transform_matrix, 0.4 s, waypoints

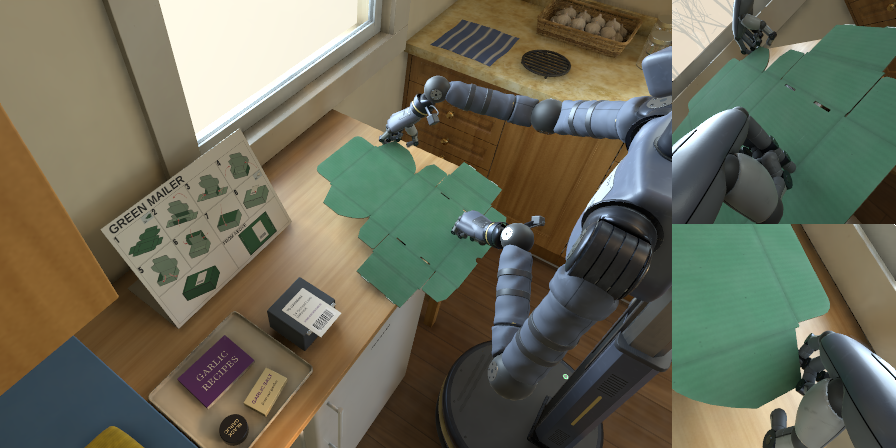R 680 -193 941, -7 -5 -100, 83 56 -8, 26, tips 16 19 107, 16 75 108, 6 44 75, -10 40 66, -21 39 59. L 363 -23 903, 24 -11 -96, -88 39 -26, 0, tips 21 -44 80, 17 -49 125, 6 -44 74, -10 -40 66, -23 -39 60. Base. Camera 146 882 1957, 38 -53 -76, -81 -58 0
right matrix: -0.557 0.827 -0.069 0.680 0.830 0.555 -0.047 -0.193 0.000 -0.084 -0.996 0.941; gripper: 0.026; thumb: 0.016 0.019 0.107; index: 0.016 0.075 0.108; middle: 0.006 0.044 0.075; ring: -0.010 0.040 0.066; little: -0.021 0.039 0.059
left matrix: -0.408 -0.881 0.240 0.363 -0.913 0.394 -0.106 -0.023 -0.001 -0.262 -0.965 0.903; gripper: 0.000; thumb: 0.021 -0.044 0.080; index: 0.017 -0.049 0.125; middle: 0.006 -0.044 0.074; ring: -0.010 -0.040 0.066; little: -0.023 -0.039 0.060
base: 0.000 0.000 0.000

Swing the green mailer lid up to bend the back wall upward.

right matrix: -0.558 0.827 -0.069 0.680 0.830 0.556 -0.047 -0.194 0.000 -0.083 -0.997 0.941; thumb: 0.016 0.018 0.107; index: 0.016 0.076 0.108; ring: -0.010 0.040 0.067; little: -0.021 0.039 0.060
left matrix: -0.453 -0.802 0.389 0.394 -0.891 0.401 -0.211 -0.050 0.013 -0.442 -0.897 0.933; thumb: 0.022 -0.044 0.081; index: 0.017 -0.048 0.125; little: -0.022 -0.039 0.060
base: 0.000 0.000 0.001
